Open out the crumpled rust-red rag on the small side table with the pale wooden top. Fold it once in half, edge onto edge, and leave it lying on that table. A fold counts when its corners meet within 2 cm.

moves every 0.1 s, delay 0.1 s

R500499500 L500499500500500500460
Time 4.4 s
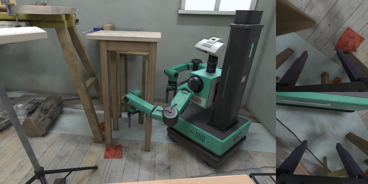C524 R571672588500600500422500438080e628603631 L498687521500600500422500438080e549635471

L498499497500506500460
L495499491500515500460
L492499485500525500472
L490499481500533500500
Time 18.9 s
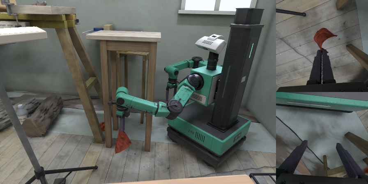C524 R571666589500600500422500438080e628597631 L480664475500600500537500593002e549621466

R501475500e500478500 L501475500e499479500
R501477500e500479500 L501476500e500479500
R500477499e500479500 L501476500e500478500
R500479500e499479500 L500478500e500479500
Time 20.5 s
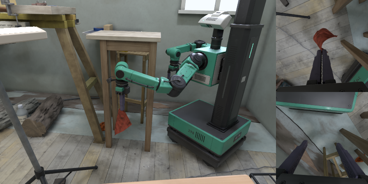C524 R571630589500600500422500438080e628563631 L480628475500600500537500593002e549587466

R501483500e499483500 L500482500e500483501
R500480500e499481500 L501480500e500480500
R500478500e499479500 L501478500e500479500
R501479500e500479500 L500478500e500479500
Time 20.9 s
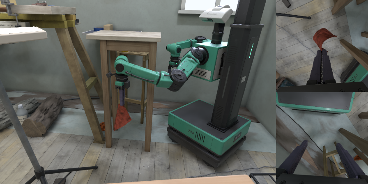C524 R571622589500600500422500438080e628555631 L480620475500600500537500593002e549578466

R501480500e500480500 L501479500e500480500
R501479500e500481500 L501479500e500480500
R501479500e499481500 L501479500e500480500
R501478499e499479500 L500478500e500480500
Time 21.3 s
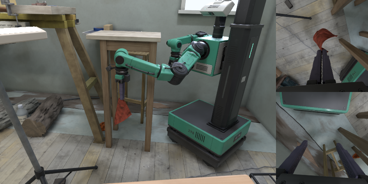C524 R571613589500600500422500438080e628546631 L480611475500600500537500593002e549570466

R500481500e499480500 L501480500e500481500
R500480500e499481500 L501479499e500481500
R501480500e500481500 L501479500e500481500
R501482500e500482500 L501481500e500482500
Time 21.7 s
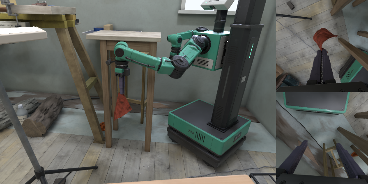C524 R571606589500600500422500438080e628537631 L480604475500600500537500593002e549561466

R501483500e499483500 L501482500e500482500
R501480500e499482500 L500481500e500481501
R501477499e499479500 L500478500e499479501
R501478500e499478500 L501477500e500478500
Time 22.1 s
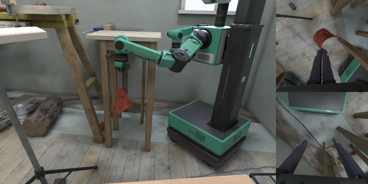C524 R571597589500600500422500438080e628529631 L480595475500600500537500593002e549553466

R501479500e499478500 L501477500e500478500
R501477500e500478500 L501477500e500478500
R501478500e499479500 L501478500e500479500
R500479500e499479500 L501478500e500479500
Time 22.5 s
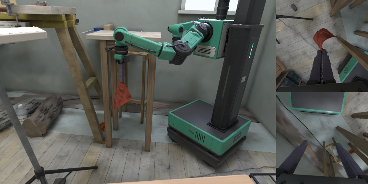C524 R571587588500600500422500438080e628520631 L480585475500600500537500593002e549544466

R500478500e499479500 L501477500e500479500
R501478500e499479500 L501478500e500479500
R501480500e500480500 L501480500e500479500
R501483500e499481500 L501483500e501480500
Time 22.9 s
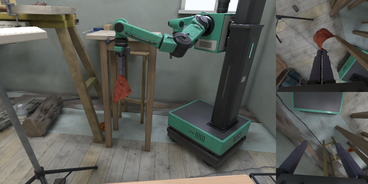C524 R571578589500600500422500438080e628511631 L480576475500600500537500593002e549535466

R501486500e499484500 L501486499e501483500
R501490500e499488500 L501489500e500488500
R501493500 L501492500e500493500
R501495500
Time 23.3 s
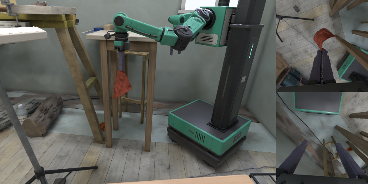C524 R571573589500600500422500438080e628504631 L480571475500600500537500593002e550527466

hold
hold
hold
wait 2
L501497500
